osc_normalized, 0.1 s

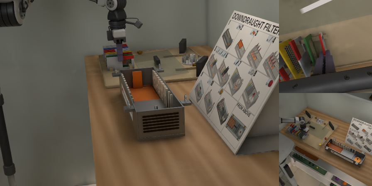R 633 121 853, 0 0 -100, -1 -100 0, 3. Base. Camera 483 -1541 1232, 12 94 -30, 99 -15 -6

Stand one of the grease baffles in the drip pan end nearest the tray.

[0.000, 0.000, 0.025, 0.000, 0.000, 0.000, 1.00, 0.000, 0.000, 0.000]
